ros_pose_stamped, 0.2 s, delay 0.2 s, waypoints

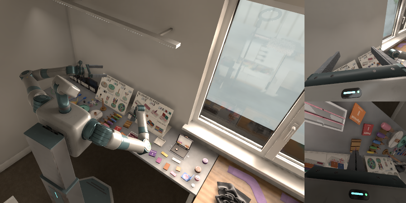R 654 -95 121, 18 42 -89, -10 91 40, 2. L 647 194 555, 77 -61 -18, -62 -78 0, 128. Base. Camera -531 -797 1560, 69 30 -65, 47 -88 9
right_pose: {position: {x: 0.6544, y: -0.0949, z: 0.1208}, orientation: {x: -0.030, y: 0.972, z: 0.211, w: 0.101}}
right_gripper: {position: 0.0018}
left_pose: {position: {x: 0.6468, y: 0.1940, z: 0.5555}, orientation: {x: 0.726, y: -0.254, z: 0.604, w: 0.209}}
left_gripper: {position: 0.1280}
base: {forward: 0.0000, left: 0.0000, turn_left: 0.000}

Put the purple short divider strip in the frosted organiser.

right_pose: {position: {x: 0.6394, y: -0.1123, z: 0.1246}, orientation: {x: -0.260, y: 0.940, z: 0.140, w: 0.169}}
right_gripper: {position: 0.0001}
left_pose: {position: {x: 0.6469, y: 0.1937, z: 0.5555}, orientation: {x: 0.726, y: -0.254, z: 0.604, w: 0.208}}
base: {forward: -0.0001, left: 0.0000, turn_left: 0.000}
